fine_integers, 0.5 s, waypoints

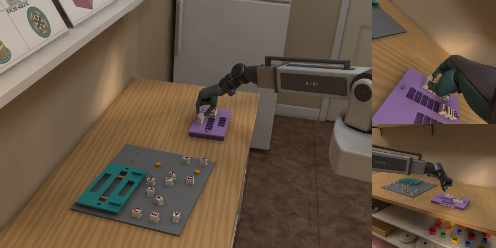R 665 -184 886, 13 1 -99, 98 13 13, 0, tips 16 41 122, 16 74 123, 7 32 71, -8 28 64, -17 31 57. Base. Camera 109 1528 1753, 31 -83 -46, -93 -37 5
66516,-18385,88620,20138,22941,1452,0,1555,4078,12174,1555,7382,12260,652,3236,7076,-753,2850,6434,-1689,3081,5661,0,0,0

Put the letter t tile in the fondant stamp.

64334,-25535,87483,19584,23447,1428,0,1580,4898,11858,1584,6683,12212,650,3235,7067,-774,2821,6372,-1638,3074,5757,0,0,0
